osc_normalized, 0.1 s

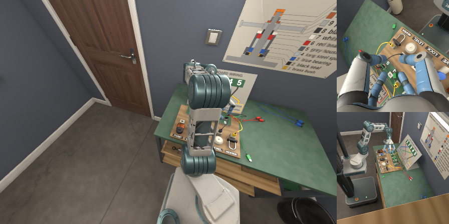R 484 31 199, -7 -57 -82, 6 82 -57, 50, tips 0 -35 157, 35 0 157, 0 34 157, -34 0 157. Base. Head 20 52. Camera 13 188 706, 58 21 -79, 33 -94 0

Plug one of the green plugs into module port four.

[0.000, 0.000, 0.000, 0.000, 0.000, 0.000, 0.37, 0.000, 0.000, 0.000, 0.000, 0.000, 0.000, 0.000, 0.000, 0.000, 0.000, 0.000, 0.000, 0.033, 0.000, -0.002, 0.000, 0.000]
